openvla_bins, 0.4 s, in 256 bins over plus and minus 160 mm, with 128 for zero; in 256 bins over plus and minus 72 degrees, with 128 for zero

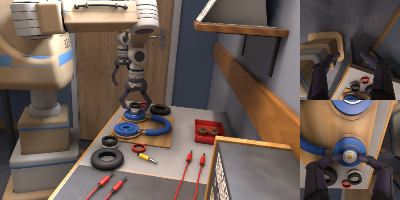R -64 47 996, -7 94 34, -98 -12 13, 32, tips 0 -25 130, 0 23 130. L -147 -93 1288, -6 94 34, 96 -4 29, 51, tips 0 34 146, 0 -34 147. Base. Camera 419, 6 -94 -34

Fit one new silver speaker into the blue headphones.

127 132 129 128 128 128 36 128 128 128 128 128 128 128 128 128 128 128 128 104 128 128 128 128 128 128 128 128 128
